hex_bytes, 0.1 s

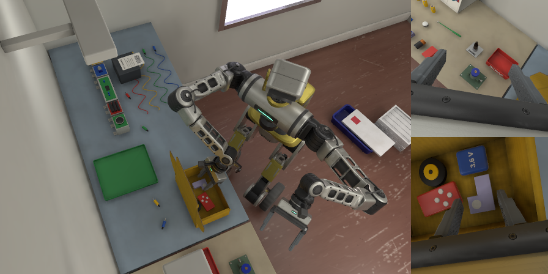R 85 1528 599, -42 89 -18, -41 0 91, 54. L 312 1235 296, -46 59 -66, -81 1 58, 99. Base. Camera 1575, 5 88 47, 100 -6 0

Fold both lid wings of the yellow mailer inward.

8748017238017F280481E81184C8647817C588225E800800800
